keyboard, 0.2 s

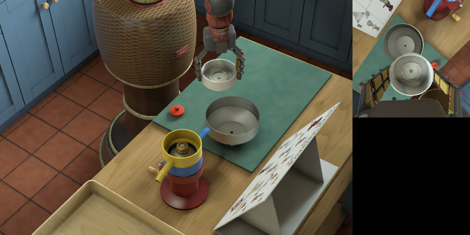R 85 1236 1398, 1 100 1, -99 1 -11, 110. Camera 1444, -3 71 70, 100 4 0

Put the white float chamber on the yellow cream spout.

> a17 r18 s42 x5
